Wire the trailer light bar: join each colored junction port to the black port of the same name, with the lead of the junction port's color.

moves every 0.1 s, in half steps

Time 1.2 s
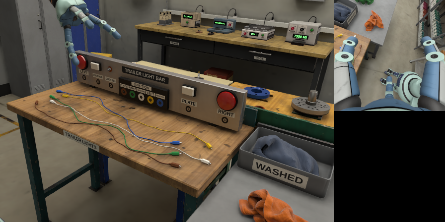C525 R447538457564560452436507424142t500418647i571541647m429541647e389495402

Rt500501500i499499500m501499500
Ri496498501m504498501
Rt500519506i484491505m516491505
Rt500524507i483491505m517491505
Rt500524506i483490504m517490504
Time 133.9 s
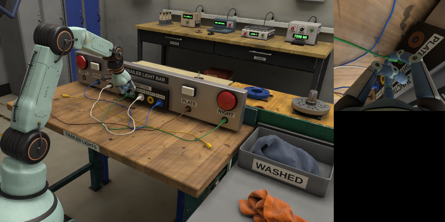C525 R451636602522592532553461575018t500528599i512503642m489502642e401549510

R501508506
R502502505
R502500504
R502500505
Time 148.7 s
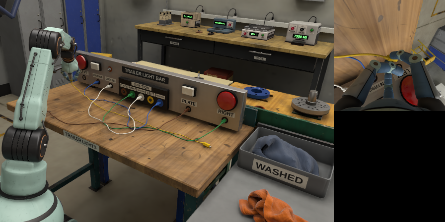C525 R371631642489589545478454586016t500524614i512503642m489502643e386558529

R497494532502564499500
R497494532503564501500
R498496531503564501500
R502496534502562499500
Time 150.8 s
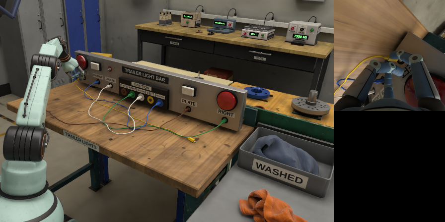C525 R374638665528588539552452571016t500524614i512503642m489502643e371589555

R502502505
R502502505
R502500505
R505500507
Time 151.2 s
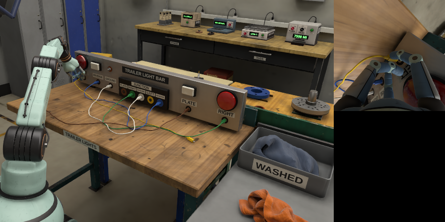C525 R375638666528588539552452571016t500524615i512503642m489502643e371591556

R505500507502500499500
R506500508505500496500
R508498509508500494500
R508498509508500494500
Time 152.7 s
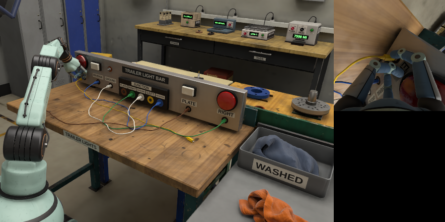C525 R377637669532584544549446568022t500524611i517502640m484502640e371590556

Ri506507504m495507503
Rt500500501i500506504m499506504
Rt500500502i496503503m503503503
Ri497502502m503501502
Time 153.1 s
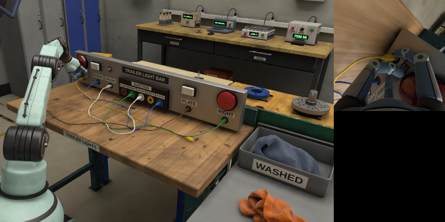C525 R377637669532584544549445568029t500524611i519509644m481509644e371590556

Rt500500503i499501503m501501503
hold
hold
hold
R496506491i499501500
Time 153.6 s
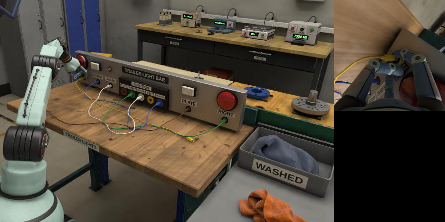C525 R377637669532584544549445568028t500524614i519510647m481510647e371590556

R491510480500498500500
R489510474500496500500t500500499
R487510475
R492508486
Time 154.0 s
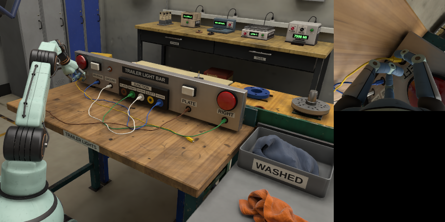C525 R375639664531584545548445569028t500524614i518511647m481510647e372582551

Rt500500499
R500500500t500500501
hold
Ri499499500m502500500
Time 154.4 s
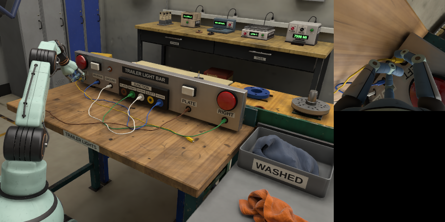C525 R374640664531584545548445569028t500524614i518511647m481510647e372581551

Rt500500499i497498498m504499498
Rt500500499
Ri497498498m503498498
Ri497498498m503498498
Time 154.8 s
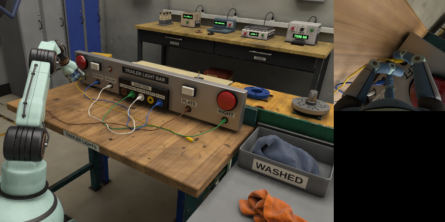C525 R374640664531584545548445569024t500524613i515509645m485509645e372581551

Ri497498498m503498498
Rt500500501i497498498m503498498
Ri497498498m503498498
Rt500500499i497498498m503498498
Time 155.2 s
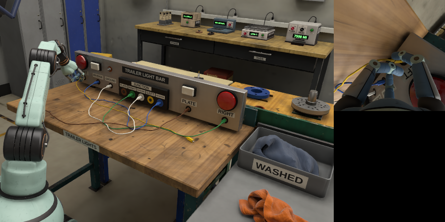C525 R374640664531584545548445569017t500524614i511506642m489506642e372581551

Rt500500499i497498498m503498498
Ri497498498m503498498
Ri497498498m503498498
Rt500500499i497498498m503498498
Rt500499500i497498498m503498498
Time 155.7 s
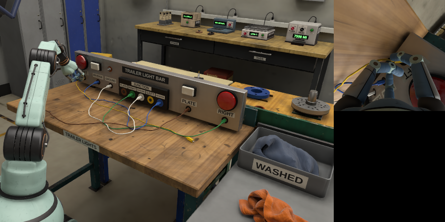C525 R374640664531584545548445569014t500524613i509505641m491505641e372581551

R499498503m503498498
R499494507t500499500i497499498
R502496510i497499498
R507498512t500500499i496500498m504499498
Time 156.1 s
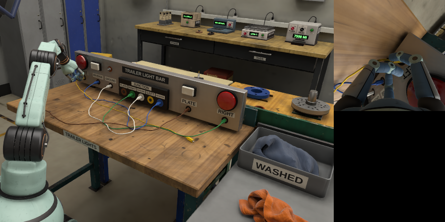C525 R374639665531584545548446569011t500523613i508501639m492502639e371583552

R513500514t500501498
R514500516i498502499m504502498
R516502517t500499500m502503500
R517502519i498505501
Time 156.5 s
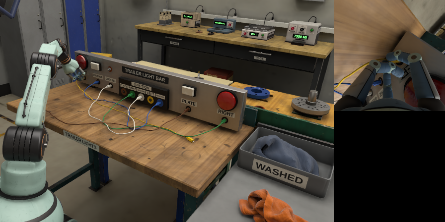C525 R376639667531584544548446569012t500523611i509495636m492496636e371586554

R520502520t500499500
R520504520i499507503m501506502
R521502517t500501499i498506502m502507502
R517504514
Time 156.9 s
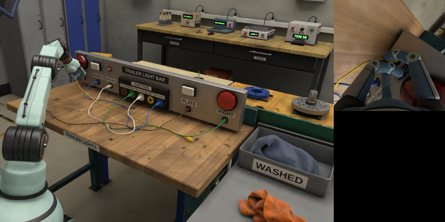C525 R377638669531584544548446569016t500523611i509491634m492491634e371590556

hold
hold
R505506498t500501502
R497506488
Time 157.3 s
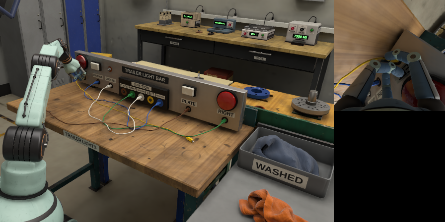C525 R376639668531584545548445569013t500524612i509494636m493494636e372588555

R497504493t500500499
R501502497i497504501m502505501
Rt500500498i496503500
Rm503503500
Ri509505504m492504504
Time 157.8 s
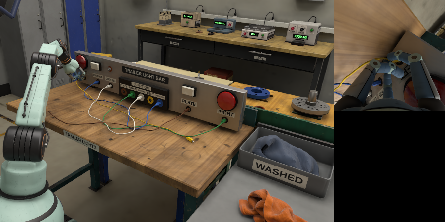C525 R376639667531584545548445569011t500524610i509498638m493498637e372586554

Rt500500501i507504499m493504499
hold
Rt500500502i506504499m493504499
Rt500500502i507505499m490505502
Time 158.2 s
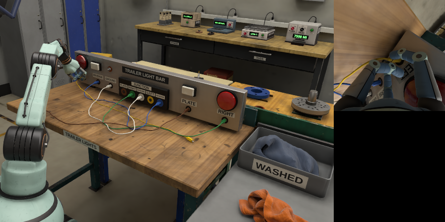C525 R376639667531584545548445569020t500524611i516501637m486502637e372586554

Ri510507503m490506504
Rt500500498i504507505m496505505
Ri496503503m503503503
Ri493501503m505502503
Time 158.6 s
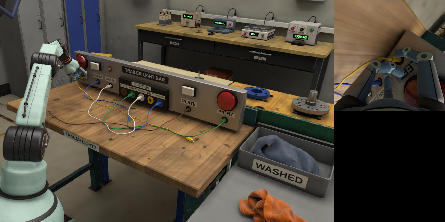C525 R376639667531584545548445569031t500524611i522509641m479508642e372586554

Ri495501502m503502502
Ri498501503m501502503
Ri501502503m499502503
Rt500500501i502502503
R499498498t500500502i502502503
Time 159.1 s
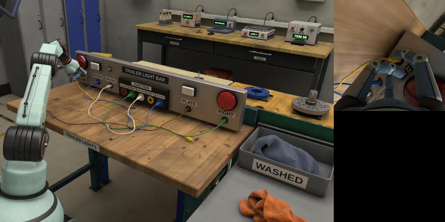C525 R376639667531584545548445569029t500524610i519510645m481511646e372586554

R491488489
R482476473500498500500t500500503
R471466454500492500500t500500503
R462464438498484501500
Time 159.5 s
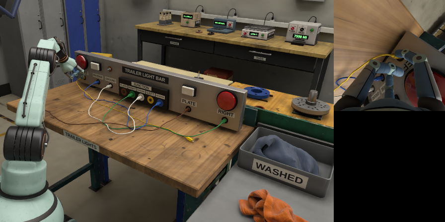C525 R372634662530584546546445570031t500524614i520511647m480511646e372578548

R459476422496468502500
R460490413493452503500
R460496408493446503500
R459500411493444503500
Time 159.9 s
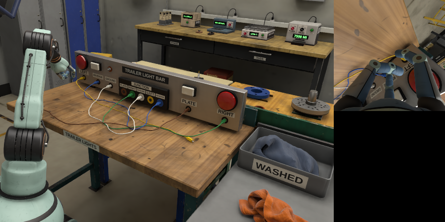C525 R363631643514585550522448582031t500524615i520511647m480511646e377559531

R459500411492444501500
R459500411492444501500
R457500412492444501500
R457500412491446500500
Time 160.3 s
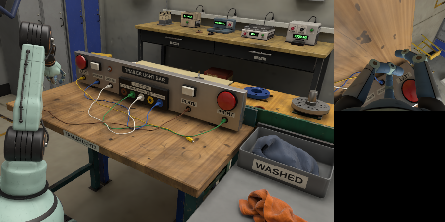C525 R353631624494588547486452587031t500524615i520511647m480511646e382549516

R455506408491448500500
R455512406491454500500
R459516417494464501500
R463518431496476500500
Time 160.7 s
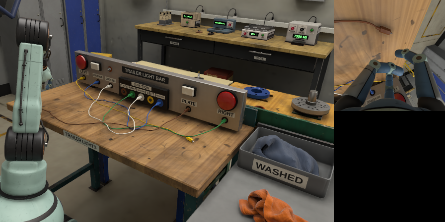C525 R344634604480590539458456579031t500524615i520511647m480511646e385545505

R474518450497486499500
R481514467498490501500
R491506484
R498502495
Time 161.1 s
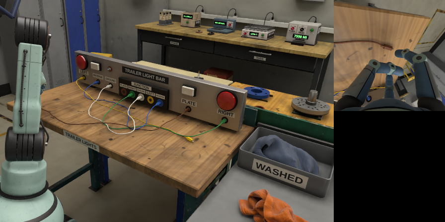C525 R339636596477590537452457576031t500524615i520511647m480511646e386544501

hold
hold
hold
R500516500
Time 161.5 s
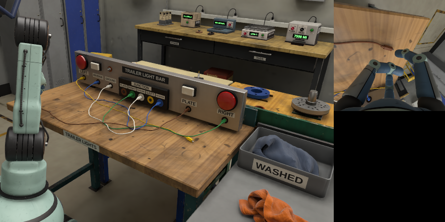C525 R339637596477590536452457576031t500524615i520511647m480511646e386544501

R500534500499502498500
R500546500
R500548500
R502536499
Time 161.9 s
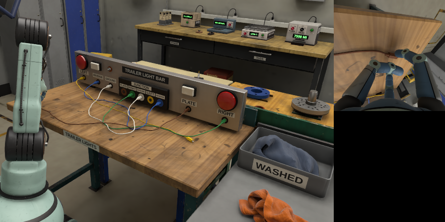C525 R339647596478591536452458577030t500524615i520511647m480511646e384545505

R502522499
hold
R500502500
hold
hold
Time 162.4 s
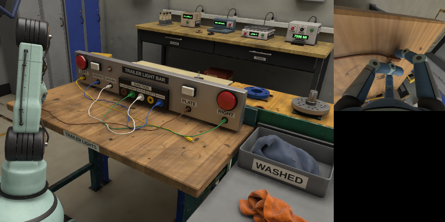C525 R339648596478591536452458577031t500524615i520511647m480511646e384545507

hold
Rt500504489i492496500m507496501
Rt500504488i486492493m514492493
Ri486492493m514492493
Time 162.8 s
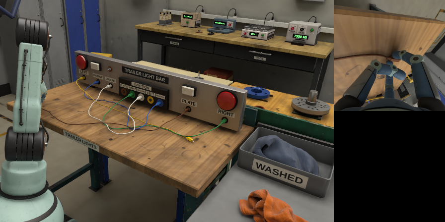C525 R339648596478591536452458577022t500527605i513507645m487507645e384545507

Ri486492492m514492492
Ri486494491m515494491
Ri485496491m516497491
hold
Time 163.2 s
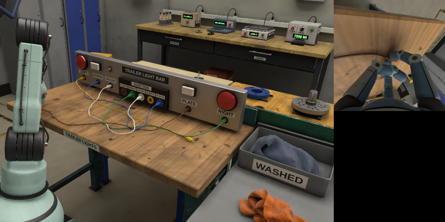C525 R339648596478591536452458577019t500528603i512503643m489502642e384545507

Rt500500498i485499493
Rt500500497m514499493
hold
hold
hold
